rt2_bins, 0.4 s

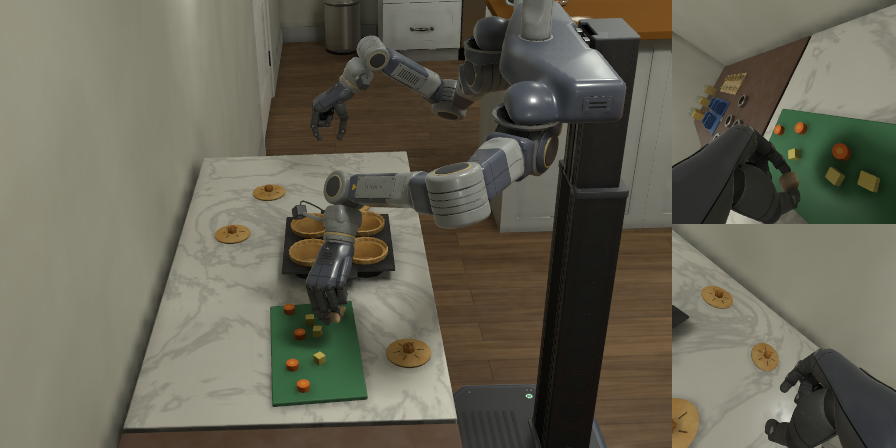R 464 -314 153, 0 -1 -100, 100 0 0, 21, tips 15 21 125, 16 72 125, 6 43 74, -10 40 66, -21 39 60. L 456 355 78, -15 9 -98, -49 -87 0, 8, tips 15 -30 124, 16 -62 126, 7 -44 68, -10 -41 61, -21 -40 55. Base. Camera 408 1669 1021, 2 -87 -49, -100 -1 -3

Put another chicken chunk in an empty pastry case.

0 128 128 128 128 128 128 199 128 128 128 128 128 128 128 128 128 128 128 128 128 128 128 139 70 136 128 128 69 255 128 128 128 128 128 128 128 128 128 128 128 128 128 128 128 128 128 128
